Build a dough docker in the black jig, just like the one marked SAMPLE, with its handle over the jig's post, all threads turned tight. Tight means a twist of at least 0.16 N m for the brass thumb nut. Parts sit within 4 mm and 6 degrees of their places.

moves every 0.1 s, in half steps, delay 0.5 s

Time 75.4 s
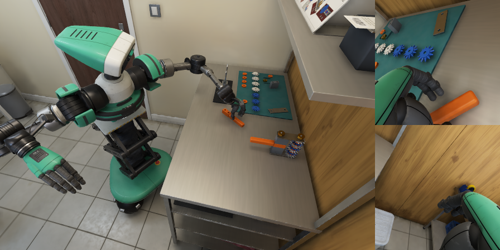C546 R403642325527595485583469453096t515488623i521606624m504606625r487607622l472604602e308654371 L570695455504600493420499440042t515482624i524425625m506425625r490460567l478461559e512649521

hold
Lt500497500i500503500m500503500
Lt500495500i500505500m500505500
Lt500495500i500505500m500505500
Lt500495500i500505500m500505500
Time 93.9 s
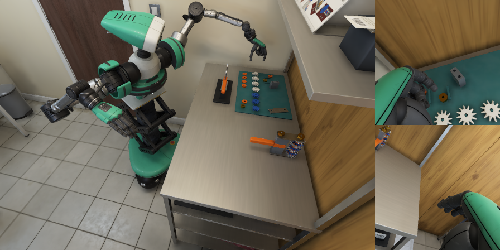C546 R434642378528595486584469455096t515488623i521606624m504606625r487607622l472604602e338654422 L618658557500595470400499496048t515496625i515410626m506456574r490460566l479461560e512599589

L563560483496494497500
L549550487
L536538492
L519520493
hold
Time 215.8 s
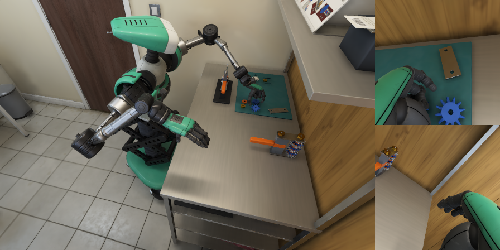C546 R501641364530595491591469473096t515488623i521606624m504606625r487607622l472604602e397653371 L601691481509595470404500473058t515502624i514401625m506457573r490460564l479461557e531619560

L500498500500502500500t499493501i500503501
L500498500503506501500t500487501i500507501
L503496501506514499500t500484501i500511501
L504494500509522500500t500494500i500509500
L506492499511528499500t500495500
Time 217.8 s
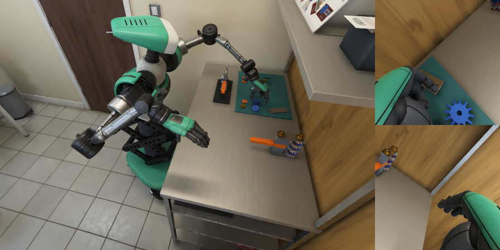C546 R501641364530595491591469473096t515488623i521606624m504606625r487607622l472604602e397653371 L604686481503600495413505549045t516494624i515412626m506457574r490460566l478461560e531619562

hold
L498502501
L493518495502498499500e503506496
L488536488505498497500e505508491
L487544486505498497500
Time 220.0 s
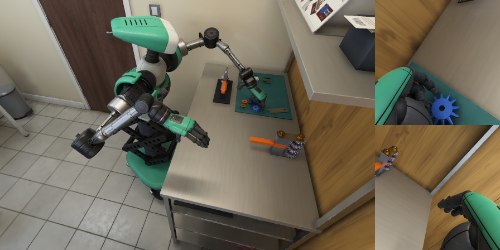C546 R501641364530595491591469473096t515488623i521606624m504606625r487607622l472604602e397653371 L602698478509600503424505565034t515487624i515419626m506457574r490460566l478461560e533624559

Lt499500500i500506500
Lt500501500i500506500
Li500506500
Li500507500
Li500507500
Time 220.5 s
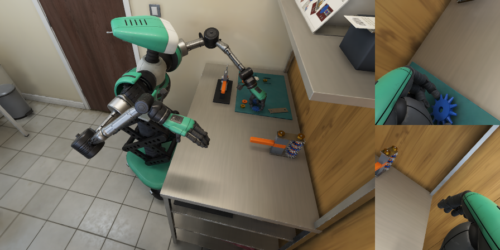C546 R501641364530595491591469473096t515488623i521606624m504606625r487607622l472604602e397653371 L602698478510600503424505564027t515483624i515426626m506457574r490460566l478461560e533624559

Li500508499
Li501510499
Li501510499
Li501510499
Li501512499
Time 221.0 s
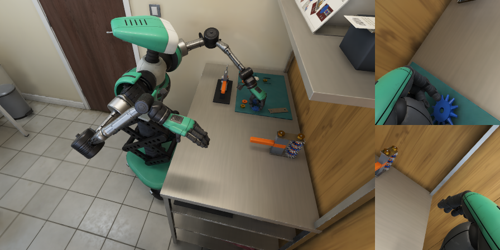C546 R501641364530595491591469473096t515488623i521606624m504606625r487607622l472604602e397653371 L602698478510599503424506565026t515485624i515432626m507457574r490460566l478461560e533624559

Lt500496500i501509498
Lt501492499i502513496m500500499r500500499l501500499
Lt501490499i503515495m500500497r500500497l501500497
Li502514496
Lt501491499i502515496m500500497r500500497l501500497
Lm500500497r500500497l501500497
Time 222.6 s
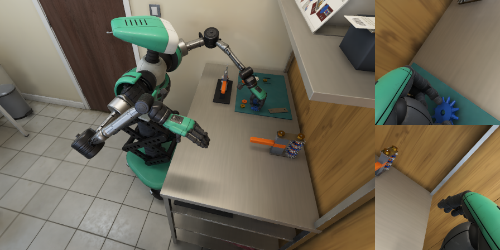C546 R501641364530595491591469473096t515488623i521606624m504606625r487607622l472604602e397653371 L602695479510599503424506565012t516476624i516442626m507456566r491459559l479460553e532622561

L469432573495494504500t499497501i499497502
L478458546t499496501
L493484517t500493500i500502500
Lt500493500r500500501
L502500499t500494500
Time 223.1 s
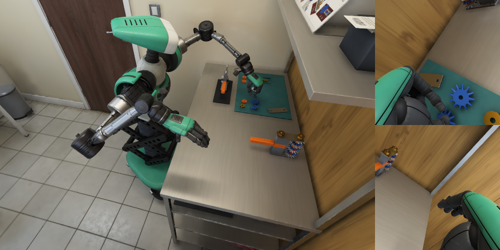C546 R501641364530595491591469473096t515488623i521606624m504606625r487607622l472604602e397653371 L595679494509600502423506564004t515472624i517451624m507456566r490459559l479460553e523617577

Lt500495500
Lt500495500
L498494501t500501500i499492500
L500480500t500508500i498487500
L500468500t500514500i498479501
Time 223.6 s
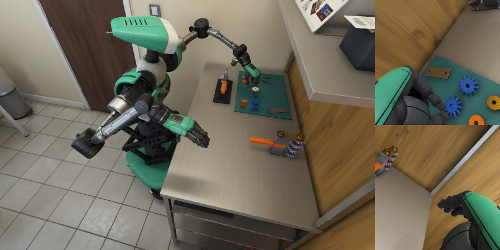C546 R501641364530595491591469473096t515488623i521606624m504606625r487607622l472604602e397653371 L593673499508600501422506562000t515465624i517449625m506456574r490460566l478461559e519617582

L500462500t500517500i499481500
L498468501t500517500i500484500
Li500491499
L500496500
hold
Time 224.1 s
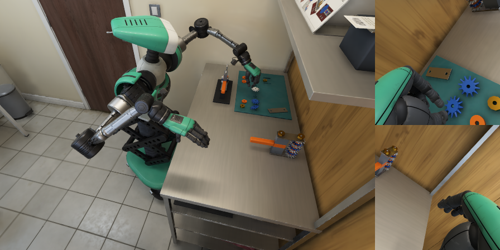C546 R501641364530595491591469473096t515488623i521606624m504606625r487607622l472604602e397653371 L593670499508600501422506562007t515469625i515437626m506456574r490460566l478461559e519616582

hold
hold
hold
Lt500502500i500497501
Lt500509501i499489501
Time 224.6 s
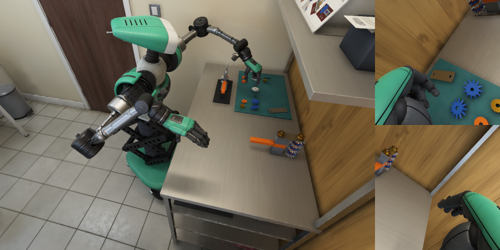C546 R501641364530595491591469473096t515488623i521606624m504606625r487607622l472604602e397653371 L593666499508600501422506562032t515486625i515421625m506456574r490460566l478461559e518615582

Lt500518500i500481500
Lt500522498i500480498
Lt501517497i501485497
hold
Lt500504499
Li500499500
hold
L500500500t500492502i500508502
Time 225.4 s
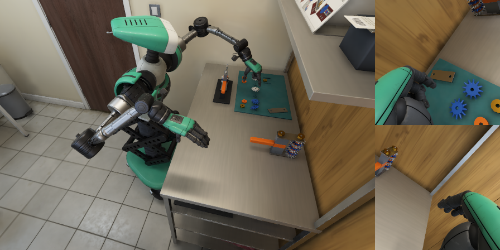C546 R501641364530595491591469473096t515488623i521606624m504606625r487607622l472604602e397653371 L593666499508600501422506562066t515508624i515398625m506456574r490460566l478461559e518615582

L507514492495500504500t500486502i500512502
L515532481491500509500t501485499i500512501
L525556468484502517500t500488495i500512494
L533572457480502523500t500489488i500511489
L537584453476502525500t500495493i500505492
L537584453476502525500t500497494i500503492e543550446
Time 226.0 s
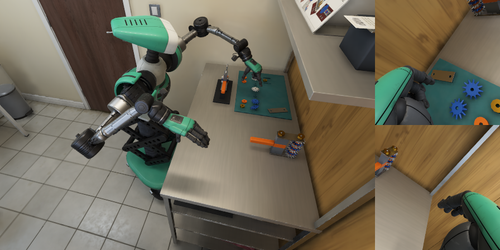C546 R501641364530595491591469473096t515488623i521606624m504606625r487607622l472604602e397653371 L593666499508600501422506562065t515508624i515399625m506456574r490460566l478461559e519615582

L531570463479502521500t500497497i500502498e534542450
L522550472485500514500t500494497i500505499m500500498r500500498l501499499e522530463
L511526486490500507500t500499498i500501500m501500500r500499500l501500500e512516479
Lt500497499i500503499m500500499r500500499e504506494
Lt500497499i500504499m500500497r500500497l500500498
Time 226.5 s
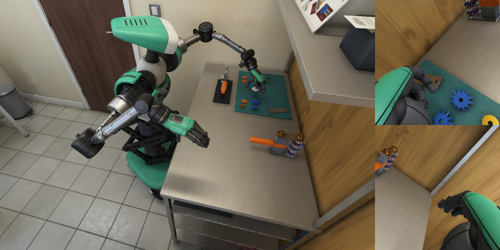C546 R501641364530595491591469473096t515488623i521606624m504606625r487607622l472604602e397653371 L600683489489598485422501563038t515490615i515416616m506456574r490460566l478461559e529624571

Lr500500497l501500497
Li500502499m500500497r500500497
Ri499500500m500495500r500499500 Lt500499500m500500497r500500497l501499498
Ri497500500m500471496r500482501l500495503 Lm500500497l500500498
Ri495500500m501447477r501452490l503467506 Lt500499499m500500497r500500497l500500498
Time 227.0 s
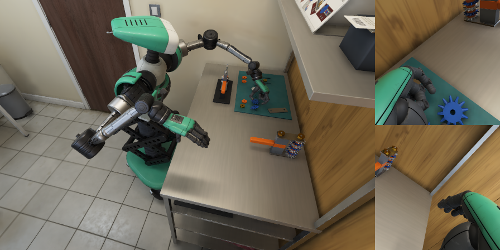C546 R501641364530595491591469473096t515488623i521606624m504606625r487607622l472604602e397653371 L603692484480595476423500563032t515485612i515421613m506456573r490460565l479461559e532628565

Ri495500500m502448460r502438461l507440489 Li500500499m500500497r500499497l500500498
Rm502469456r502457449l507443460 Lm500500497l500499498
Rr501483462l502471455 Lm500499498r500499498
Rm501498488r501498481l500496471 Lm500499498r500499498l500499499
Rl500501489 Li500501500l500499499
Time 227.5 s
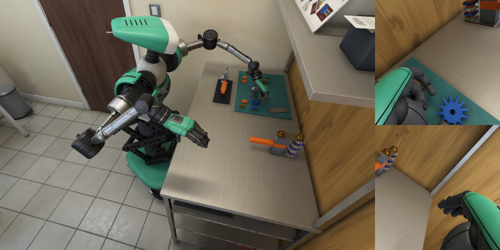C546 R501641364530595491591469473093t515488623i519606624m504587624r488595623l472601604e397653371 L603692484480595476422500563027t515482611i515424612m506456568r490460561l479461555e532628566

Rr500500495l501500496 Lr499499499l500499499
Rm500500499r500500498 Lt500506500i500495500m500500508r500502507l500502506
R502500504t500503501i500491502 L498496501r500501506l500502505
R514504515500496500500t500509502i500486502 L492484511m500500507r500501505
R529508533500494500500t500511501i500485501 L484466523m500501505r500500502l501500502
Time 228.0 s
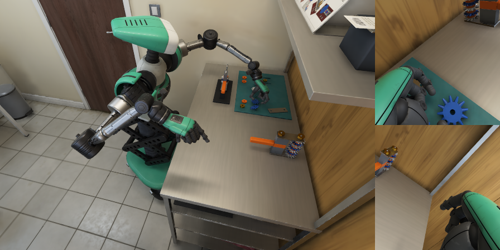C546 R501641364530595491591469473072t515488623i515605624m506544575r490540569l478539563e397653371 L603692484480595476422500563027t515482610i516424611m506455564r490458557l479460552e532628566

R546512553501490502500t500511500i500495500 L475446541r500500502
R561516571499486503500t500509500i500496500 L465432552r500500502l501500502
R570518580499484503500t500505500i500493500r500500499l500500499 L459424558r500500502l500500502
R572520581498484501500t500517501i501479499m500500497r500500497l500500498 L458420560r500500502
R572520581500484500500t500504500i500497500m499500500r500501500l500500499 L456420561502502499500
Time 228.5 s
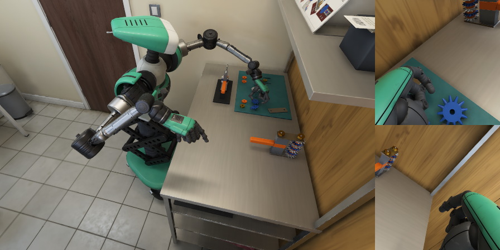C546 R503641366530595492592469475060t515494625i515594626m507544574r490540566l479539560e398651370 L602690485480595476422500563034t515487610i516419611m506456572r490460563l478461557e530627568

R571520581501484502500t500498500i500507500m500500501r500500501 L455422564501500497500
R571520581501484502500t500493499l500500501 L453426567500498496500
R572520581500484500500e587454491 L450430571502498495500
R572520581498484501500e589452495 L445436575502496490500e436526560
R572518581498484501500e593454504 L443442579504494485500e432546562
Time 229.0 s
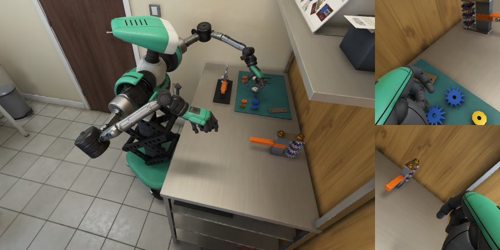C546 R520646385529596494595471487034t515511625i516577625m506544573r490540565l479539559e412640363 L593672499481595476422501563034t515487610i516419611m506457574r490460566l479461560e519620584

R572520581498484501500e596462509 L440454582505492482500
R575518581500484500500e597466517 L441456584504490480500
R574520580500484500500e596470524 L437464586505490478500
R572518581500484500500e595476532 L435472587506488475500
R574518580500484500500e593482537 L437478586507488472500
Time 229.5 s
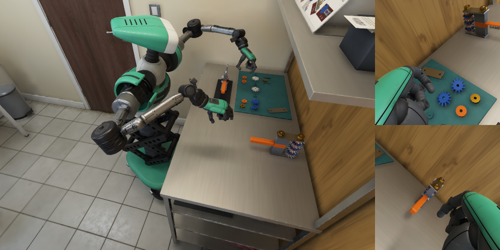C546 R539652407527596498596473501045t515505624i515588626m507544574r490540566l478539560e435628361 L580654517489596476420506560034t515487610i516419611m506457574r490460566l479461560e502626601

R574518580500484500500e592488544 L443486579507490474500
R574516580497484499500e589490550 L454488562507492479500
R574520580498484501500e587494556 L468494544506496486500
R576520579500484500500 L484496523503498492500
R576524579500484500500 L495498509
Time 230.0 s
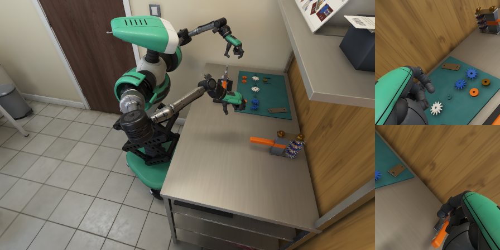C546 R558657429525597501595475516045t515505624i515588626m507544574r490540566l478539560e461621368 L565644538512597479418521553034t515487610i516419611m506457574r490460566l479461560e483649610

R572530576499486498500
R571536574499488498500
R568548572499490498500
R564556569499494498500
R560562560499496498500
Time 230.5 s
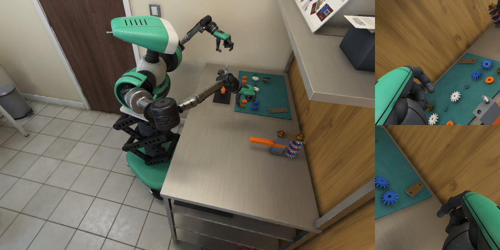C546 R577663450523597504593476530045t515505624i515588626m507544574r490540566l478539560e483620384 L557642550527595484419532550034t515487610i516419611m506457574r490460566l479461560e474660609

R552562553
R541554538501500497500
R527538523
R515520508
hold
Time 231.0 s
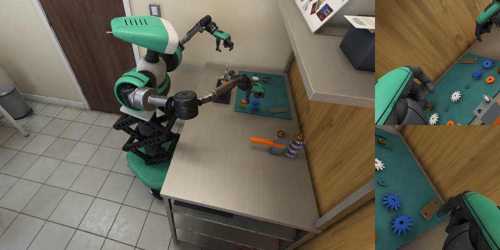C546 R594676470522597505589478539045t515505624i515588626m507544574r490540566l478539560e499628404 L557642551527595484419531550034t515487610i516419611m506457574r490460566l479461560e474660609

hold
R499498498
hold
hold
R499496498
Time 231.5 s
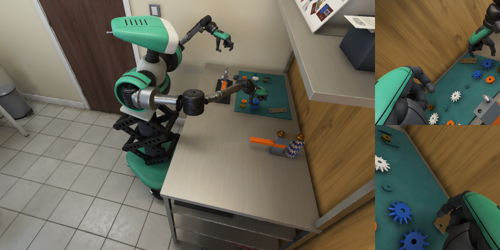C546 R602686478523597505589477539045t515505624i515588626m507544574r490540566l478539560e503634413 L557642551527595484419531550034t515487610i516419611m506457574r490460566l479461560e474660609

hold
hold
R500500500
hold
R498504501
R495518507498500496500
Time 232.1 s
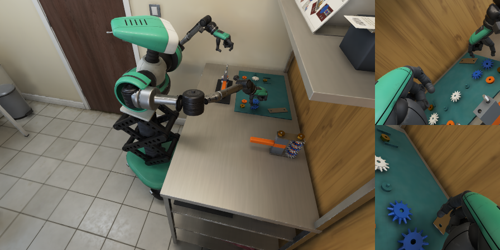C546 R602686477523597505589477539045t515505624i515588626m507544574r490540566l478539560e503634413 L557642551527595484419531550034t515487610i516419611m506457574r490460566l479461560e474660609

R492534511497500495500
R492540511497500495500
R495538507499500494500
R498534505
R498530501
R498516501
hold
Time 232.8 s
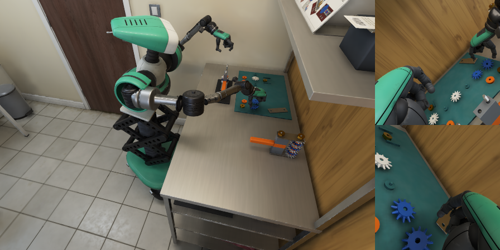C546 R601691479525597504588475539045t515505624i515588626m507544574r490540566l478539560e503636413 L557642551527595484419531550034t515487610i516419611m506457574r490460566l479461560e474660609

Rt500504500i500497500
Rt501506500i500496500
Ri500496500
Rt501505500i500495500
Rt501505500i500495500
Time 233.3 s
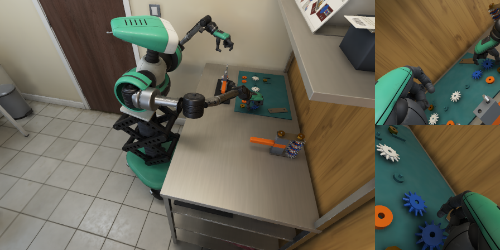C546 R600697480528596504588473540045t515506624i515588626m507544574r490540566l478539560e503639413 L557642551527595484419531550034t515487610i516419611m506457574r490460566l479461560e474660609

Ri500495500
R502502499t500504501i500495500
Rt500499501i500499500
Rt500503500i500496500m500500499r500500499
Rt500508499i500493499m500500497r500500497l501500497 L500500500
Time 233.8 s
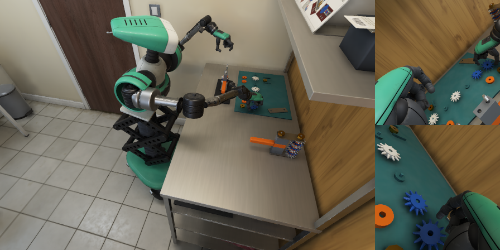C546 R600697480527596504588473540037t515511624i515582626m507544574r490540566l478539560e503639413 L557642551527595484419531550034t515487610i516419611m506457574r490460566l479461560e474660609

hold
Rt501509499i501491499m500500497r500500497
Rt501507499i501492499m500500497r500500497l501501497
Rm500500497r500500497
Rt500507499m500500497r500500497
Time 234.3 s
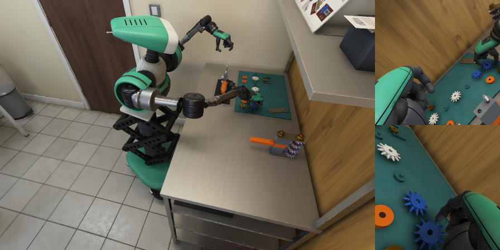C546 R600697480528596504588473540033t515513625i515579626m507544574r490540566l478539560e503639413 L557642551527595484419531550034t515487610i516419611m506457574r490460566l479461560e474660609

Rt500508499i500493499m500500497r500500497l500500498
Rm500500497l500500498
R502492499
R502478499m500500497r500501499l500501499
R500454500
R498432501
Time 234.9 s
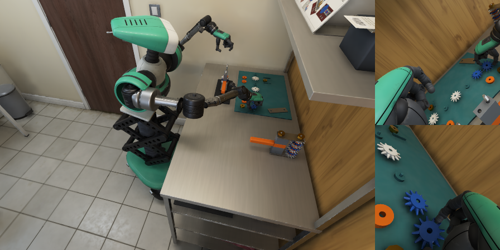C546 R600697480528596504588473540027t515517624i515574625m507544567r490540560l479540554e503639413 L557642551527595484419531550034t515487610i516419611m506457574r490460566l479461560e474660609

R498414501i501492499m500501500r499501499l500501499
R498398501
R498390501498500501500
R498388501r500502499
R498392501
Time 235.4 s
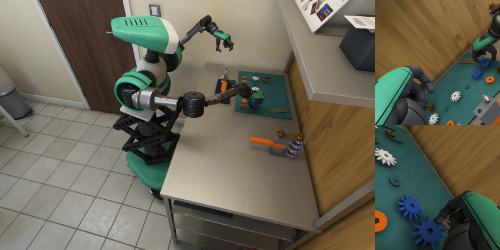C546 R601689479528596504588473539026t515518624i515574625m507544564r490541558l479541552e503635412 L557642551527595484419531550034t515487610i516419611m506457574r490460566l479461560e474660609

R500394500
R500410500
R498434501
R498462501
R502482499
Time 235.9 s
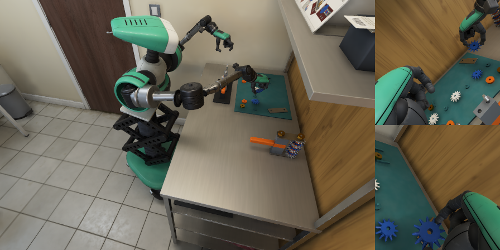C546 R600661480528596504588473539026t515518624i515574625m507545564r490543556l478542551e501623413 L557642551527595484419531550034t515487610i516419611m506457574r490460566l479461560e474660609

hold
hold
hold
hold
Re497496499 L500500500
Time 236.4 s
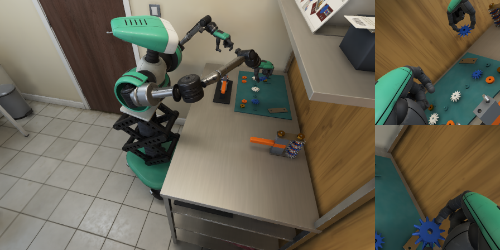C546 R600646480527596504588473539026t515518624i515574625m507545564r490543556l478542551e500618415 L557642551527595484419531550034t515487610i516419611m506457574r490460566l479461560e474660609

R499502498 L500502500
R500502500e496488500 Le491492500
Re495482503 Le485482501
Re494478505 Le480476501
Re494482505 Le479478499
Re494480505 L500500500e479478499
R500502500e494480505 Le479476499
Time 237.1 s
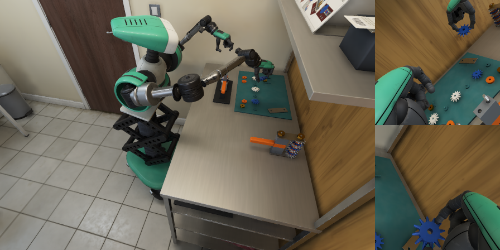C546 R601647480528596504588473539026t515518624i515574625m507545564r490543556l478542551e500617415 L557642551527595484419531550034t515487610i516419611m506457574r490460566l479461560e474660609

R500502500e494482505 L500500500e479476499
R500498500e492480506 Le479474499
R499498498e494482505 L500498500e482476500
Re496490502 Le488486499
hold
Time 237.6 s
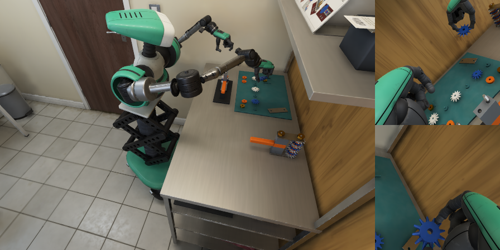C546 R600647480528596504588473539026t515518624i515574625m507545564r490543556l478542551e498611417 L557642551527595484419531550034t515487610i516419611m506457574r490460566l479461560e468654609

hold
hold
hold
hold
B499500503
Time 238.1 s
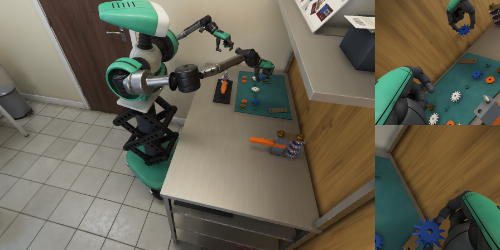C546 R600647480527596504588473539026t515518624i515574625m507545564r490543556l478542551e497608418 L557642551527595484419531550034t515487610i516419611m506457574r490460566l479461560e465649609

B497499512
B495498526
Rt499508499 B492497540
B489497552
B487496561
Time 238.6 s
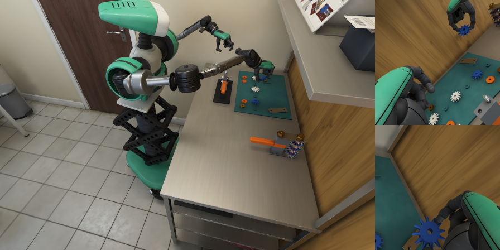C546 R600647480528596504588473539026t515518624i515574625m507545564r490543556l478542551e497608418 L557642551527595484419531550034t515487610i516419611m506457574r490460566l479461560e464649609

B486495569
L497498499 B485494575
B484494578
B484494578
B485494575
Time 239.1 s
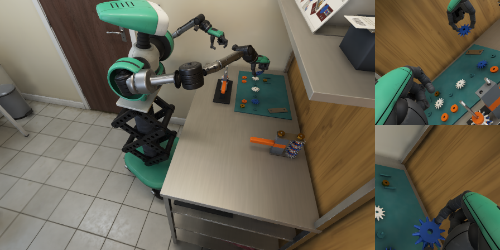C546 R597647501527596507582473551026t514518624i515574625m507545564r490543556l478542551e503608429 L544642566528595487413531539034t515487610i516419611m506457574r490460566l479461560e441649613

B486495570
Rt502508499 B488496562
R502500499 B489497552
B492497540
B494498526
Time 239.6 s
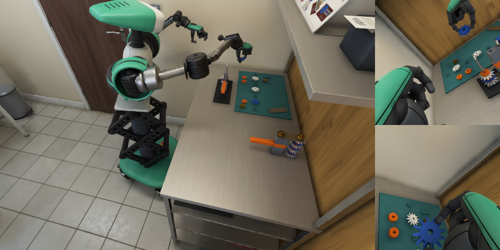C546 R579647545524596514565473571026t514518624i515574625m507545564r490543556l478542551e509608450 L511642593531595496406531514034t515487610i516419611m506457574r490460566l479461560e399649610

B498499513
hold
hold
hold
hold
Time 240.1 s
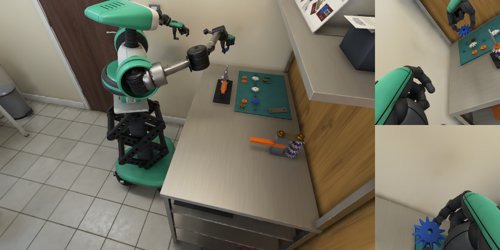C546 R560646572521596518550473582026t515518624i515574625m507545564r490543556l478542551e509608464 L483642606531595502405531496034t515487610i516419611m506457574r490460566l479461560e374650602

hold
hold
hold
R504502494500504504500
R505504487502510508500
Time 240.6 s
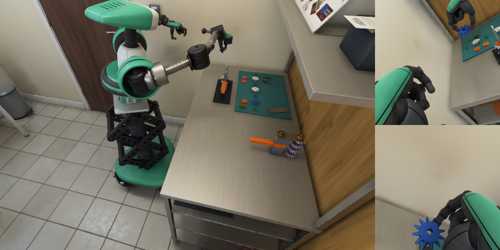C546 R559647574520596519549473583026t515518624i515573625m507545564r490543556l478542551e509608464 L482642607531595502405531494034t515487610i516419611m506457574r490460566l479461560e373649602

R507506477502516513500
R508510470503520516500
R511512463502524519500
R512514461503524521500
R510512462505524520500
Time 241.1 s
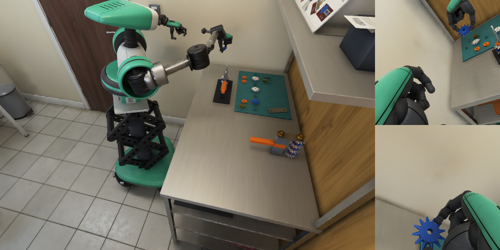C546 R559647573519596518552474582026t515518624i515573625m507545564r490543556l478542551e510608464 L482642607531595502405531494034t515487610i516419611m506457574r490460566l479461560e373649602

R510514462507524519500
R512512461507524519500
R512514461508524521500
R512514461510524520500
R512514461509522518500
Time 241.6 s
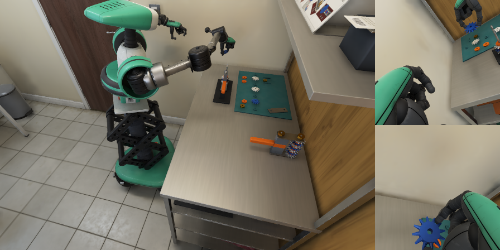C546 R561650565507598519570481569026t515518624i515573625m507545564r490543556l478542551e512607457 L482642607531595502405531494034t515487610i516419611m506457574r490460566l479461560e373649602

R509514460511522517500
R509512460511522517500
R510512462512522516500
R509512464511518514500
R507512472510514511500
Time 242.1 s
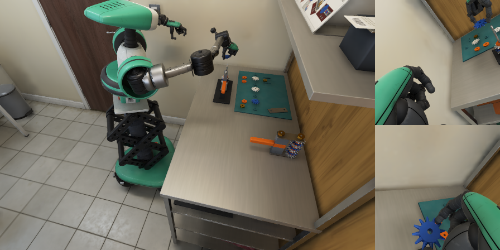C546 R564654555495596527585490551026t515518624i515573625m507545564r490543556l478542551e514609449 L482642607531595502405531494034t515487610i516419611m506457574r490460566l479461560e373649602

R504506480505510506500
R502502490504506503500
hold
hold
hold
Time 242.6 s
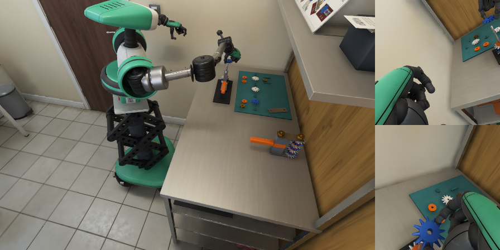C546 R566657545488592538594499534026t515518624i515573625m507545564r490543556l478542551e515611439 L482642607531595502405531494034t515487610i516419611m506457574r490460566l479461560e373649602

hold
R495500509495500498500
R493500517489500496500
R492502524486500498500
R493504523486500498500
R494508516490500498500
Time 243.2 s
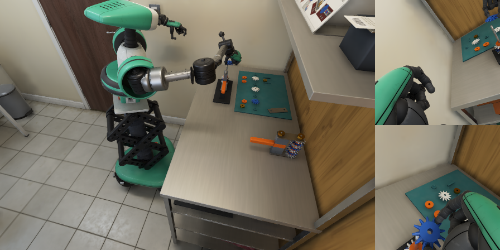C546 R567658544487591540595500530026t515518624i515573625m507545564r490543556l478542551e515611438 L482642607531595502405531494034t515487610i516419611m506457574r490460566l479461560e373649602

R498510505t500508499
R500510500
R499510498
R500512500
R500512500
